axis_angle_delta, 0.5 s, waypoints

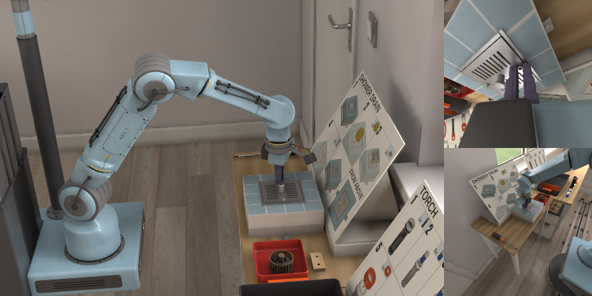R 574 -10 90, 0 0 -100, 40 91 0, 8. Base. Camera 403 -1583 1078, 1 87 -49, 100 -5 -5

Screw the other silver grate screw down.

position: -0.2 0.2 -0.1; rotation: 0.00 0.00 -1.00 57.6; gripper: 0.0
base: 0.0 0.0 0.0
